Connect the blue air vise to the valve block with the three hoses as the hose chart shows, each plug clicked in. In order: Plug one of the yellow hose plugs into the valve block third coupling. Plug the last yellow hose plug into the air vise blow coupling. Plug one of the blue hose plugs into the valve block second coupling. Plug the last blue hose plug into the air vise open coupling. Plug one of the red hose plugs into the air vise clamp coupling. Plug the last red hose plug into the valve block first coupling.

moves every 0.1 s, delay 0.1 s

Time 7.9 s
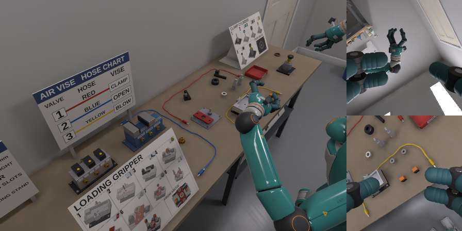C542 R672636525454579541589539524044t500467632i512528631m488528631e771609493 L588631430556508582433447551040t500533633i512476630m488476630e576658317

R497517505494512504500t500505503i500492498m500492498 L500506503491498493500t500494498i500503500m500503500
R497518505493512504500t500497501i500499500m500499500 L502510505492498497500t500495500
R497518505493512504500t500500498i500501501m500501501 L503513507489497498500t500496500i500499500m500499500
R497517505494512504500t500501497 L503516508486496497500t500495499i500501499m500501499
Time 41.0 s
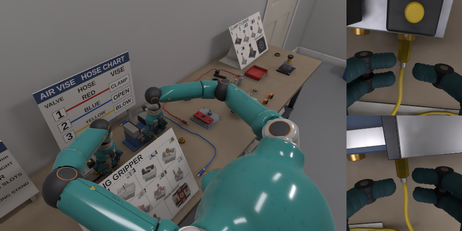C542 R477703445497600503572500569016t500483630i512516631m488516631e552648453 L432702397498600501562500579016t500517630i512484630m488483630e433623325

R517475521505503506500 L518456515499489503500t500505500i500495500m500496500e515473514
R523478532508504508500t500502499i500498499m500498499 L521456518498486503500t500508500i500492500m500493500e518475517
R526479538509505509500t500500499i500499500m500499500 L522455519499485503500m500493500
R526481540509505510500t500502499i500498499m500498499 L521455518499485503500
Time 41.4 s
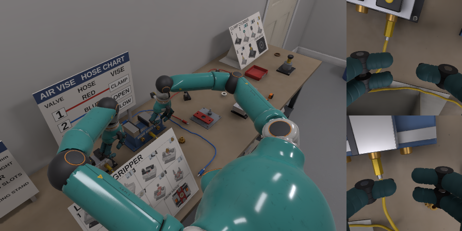C542 R485692455488598513576500566015t500483629i512515630m488516630e563641457 L440683403494600500547503588026t500522630i512479630m488479631e439612330

R523483542509506510500t500500501i500500501m500500501 L521455518499486503500
R514491545508506508500i500501500 L521456518499486503500
R504499547507506507500i500501500 L521456519500486503500
R491509545506506504500 L523457518501486504500
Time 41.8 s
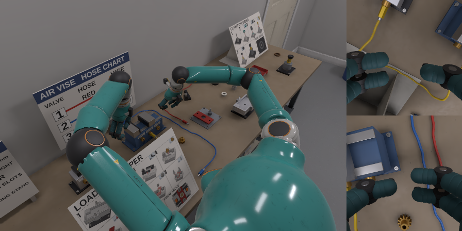C542 R493686475477593527581503559014t500484630i512515631m488515631e580638460 L450663411490599497527506596032t500525630i512476630m488476631e449603338

R481516540504505501500 L526459516501485504500
R478520534503504499500 L532463513502484503500
R478520528502504499500 L538468510503484502500e531481510
R481517522501503499500 L544475505504485502500
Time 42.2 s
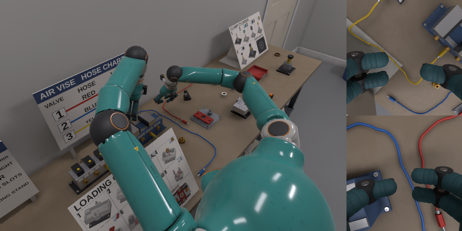C542 R486693492478592534585501553015t500484630i512515630m488516631e574642459 L463646417486599496504504600032t500525630i512476630m488476631e462596345

R485513517501502499500 L548483500506485502500
R489509512502502500500 L550492495507486501500
R493506507 L551497492507487500500
R496503503 L552501491507487499500
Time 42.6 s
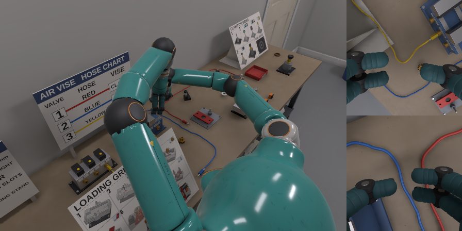C542 R480698499480591536587500550015t500484630i512515630m488516631e564646457 L484639416484599501482496598032t500525630i512476630m488476631e472587345

R499501501500500500500 L552504491507488498500
L550509490506487498500
L548515490505485498500
L543523490504484497500e512499506
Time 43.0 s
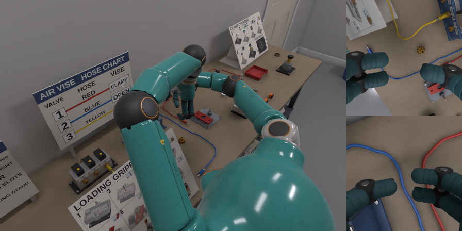C542 R479698500480591536587500550015t500484630i512515630m488516631e562646457 L506642412484598508462487592032t500525630i512476630m488476631e479581342

L538530491503483496500e510504509
L529537493501482496500
L521542494498482497500
L515545495497483497500
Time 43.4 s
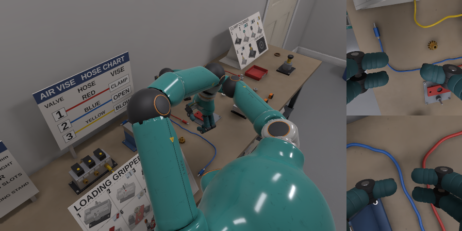C542 R479699499480591536587500550015t500484630i512515630m488516631e562646457 L521656408487599506439487578032t500525630i512476630m488476631e485582346

L510549496496483497500
L508551496496483498500
L507550496496483499500
L507546497496485499500
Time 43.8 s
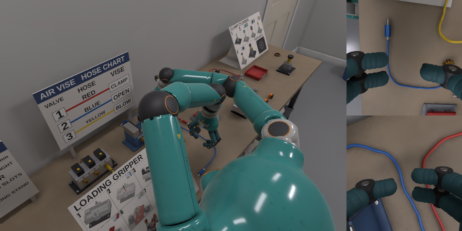C542 R479698500480591536587500550015t500484630i512515630m488516631e563646457 L526678406489599497421493560032t500525630i512476630m488476631e489589354

L506541497496487499500
L504533498497489499500
L503526498497491500500
L503518498498494500500
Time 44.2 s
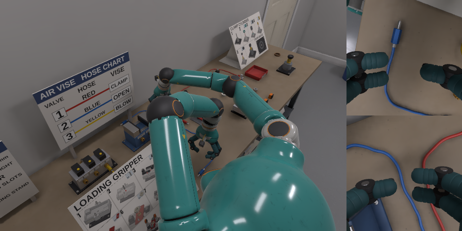C542 R479698500480591536587500550015t500484630i512515630m488516631e563646457 L528695405491599489410497544032t500525630i512476630m488476631e492599361

L502511499499497500500
L500505500500498500500
L500502500
L500500500
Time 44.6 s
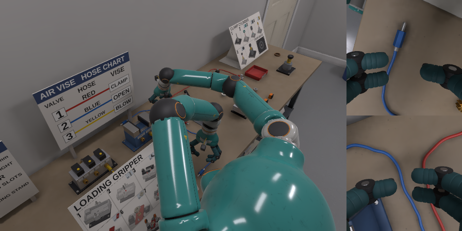C542 R479698500480591536587500550015t500484630i512515630m488516631e563646457 L529699404492599487408497539032t500525630i512476630m488476631e494602363

hold
L500500500
R499504500498501499500 L500504498501500499500
R498509500496502498500 L500509496503500498500
R495515500493503496500 L501516494505501496500
R494520500491503495500 L501522493507501495500
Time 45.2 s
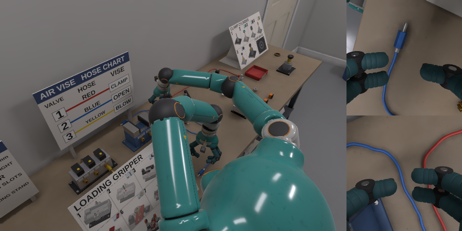C542 R479700499481593533587500549015t500484630i512515630m488516631e560647456 L529701404493599489408498539032t500525630i512476630m488476631e493602363

R494522499491503495500 L501525492507500496500
R496522500492504496500 L502524493506500497500e503502502
R497522500494503497500 L501521495503500498500e505503503
R498523500497501498500 L500519497501500498500
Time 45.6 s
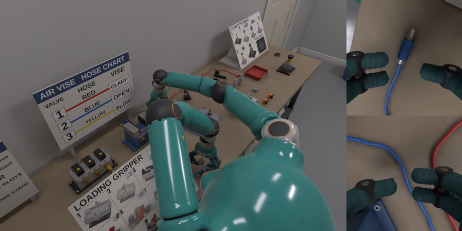C542 R477709499489597521590500544015t500484630i512515630m488516631e548650451 L530711401499600499408499540032t500525630i512476630m488476631e492602363

R499522500499500498500 L500516499501500499500
R500517500 L500513500
R500511500 L501509500
R500508500 L500506500
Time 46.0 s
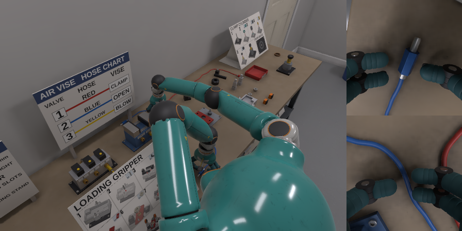C542 R476718499492598518590499543015t500484630i512515630m488516631e543654447 L530718400500600500408500540032t500525630i512476630m488476631e494606365

R500504500 L500503500
hold
hold
Rt500505499i500496500m500496500 Lt500494500i500504500m500504500
Ri500495500 Li500505500m500505500
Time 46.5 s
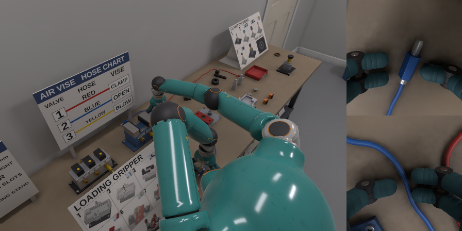C542 R476720499492598518590499543014t500484630i512515630m488515630e542655447 L530720400500600500408500540032t500525630i512476630m488476630e494607366

Rt500505500m500496501
Rt500504500i500495500m500496501 Lt500497500i500505500m500505500
Ri500495500 Lt500498500i500505500m500505500
Rt500504500i500495500m500496501 Lt500498500i500505500m500505500
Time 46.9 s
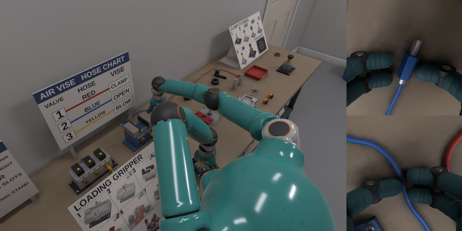C542 R476720499492598518590499543004t500489630i512510630m488510629e542655447 L530720400500600500408500540021t500519630i512481630m488481630e494607366

Rt500504500i500495500m500496501 Lt500497500i500505500m500505500
Rt500505500i500495500m500496501 Lt500496500i500505500m500505500
Rt500500499i500495500m500496501 Li500505500m500502500
Ri500494499m500495500 Lt500501499i500505500m500499500
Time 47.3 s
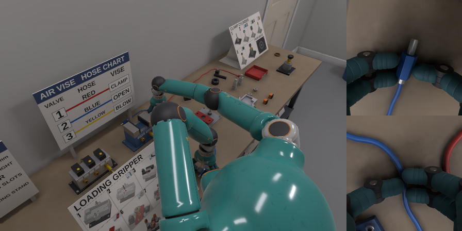C542 R476720499492598518590499543000t500491631i512506631m488508631e542655447 L530720400500600500408500540013t500517630i512487630m488486631e494607366

Rt500509494i500493496m500494497 Lt500497497i500502498m500504498
Rt500517488i500489492m500489493 Lt500489493i500508495m500510495
Rt500523482i500485487m500485489 Lt500482489i500512492m500515492
Ri500484488 Lt500487492i500510494m500511494
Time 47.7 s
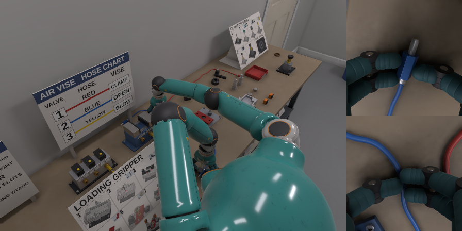C542 R476720499492598518590499543000t500491631i512504631m488507631e542655447 L530720400500600500408500540010t500516629i512489630m488488630e494607366

Lt500487493i500511494m500511494
hold
hold
R501502501500502501500 L500495502500501500500t500489495i500509496m500510496
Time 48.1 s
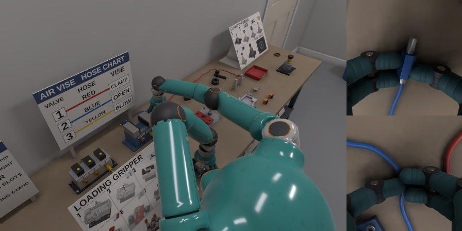C542 R476720499492598518590499543000t500492630i512504631m488506630e542655447 L530720400500600500408500540008t500514628i512489630m488489630e494607366

R501500503500505503500 L500488503500502500500t500492496i500507497m500508497
R502497506500508505500 L500477505500503500500
R503495507501510506500m500484489 L501469507500503500500t500491495i500508497m500509496
R503492508501511507500t500519484i500485489m500485490 L499464510502504500500
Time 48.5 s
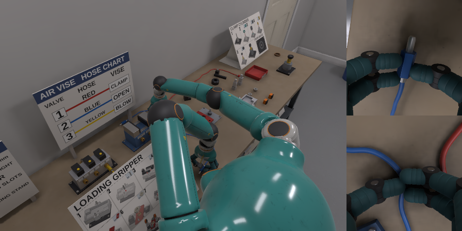C542 R477719501488597520594504535000t500492630i512504631m488506630e545655448 L530712402500600500410500543008t500514629i512490630m488489631e492604364

R503492508501511507500t500516487i500487491m500488492 L497462512503506500500t500490494i500509496m500510495
R502494508500511507500t500513491i500490494m500491494 L494462514505507500500t500489493i500510495m500510494
R503496507500509506500t500511492i500492495m500492495 L491463516508507500500
R505495508501506505500 L490463516509508500500t500487493m500511494
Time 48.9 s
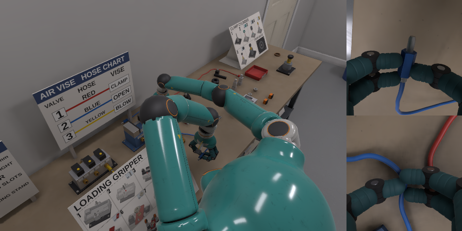C542 R478716504482596523597514519000t500492631i512504631m488507631e551654452 L528696407500600507414497551007t500514629i512490630m488489631e488596359

R509493511502503504500 L490464516509508500500
R516493517504498501500m500492495 L490465517509508500500t500486492i500511494m500512493
R523493523507493499500t500512491i500491494 L489465517509507501500
R526493525508491498500t500513491i500493496m500489494 L490467515508507501500t500486490i500513493m500513492
